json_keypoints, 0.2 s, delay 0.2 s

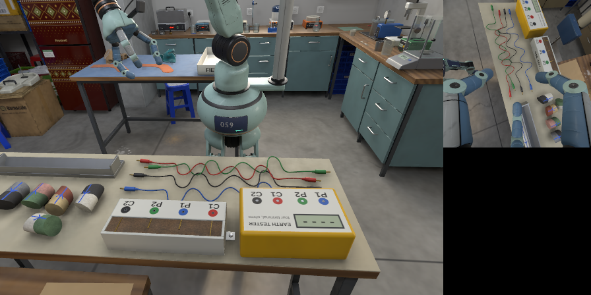R 367 -232 319, 34 48 -81, 74 -67 -9, 77, tips 0 -54 146, 37 22 144, -37 22 144. Base. Camera 1052 30 516, -83 -6 -56, -6 100 -3
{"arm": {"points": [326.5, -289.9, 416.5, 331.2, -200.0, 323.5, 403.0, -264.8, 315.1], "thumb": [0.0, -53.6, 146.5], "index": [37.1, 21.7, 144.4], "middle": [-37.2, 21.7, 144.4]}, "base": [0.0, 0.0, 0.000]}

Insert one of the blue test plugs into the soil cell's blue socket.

{"arm": {"points": [414.4, -276.9, 407.5, 380.2, -222.9, 301.4, 438.6, -238.6, 292.3], "thumb": [0.0, -35.6, 136.8], "index": [20.2, 11.8, 132.6], "middle": [-20.2, 11.8, 132.6]}, "base": [-0.2, -0.2, 0.000]}
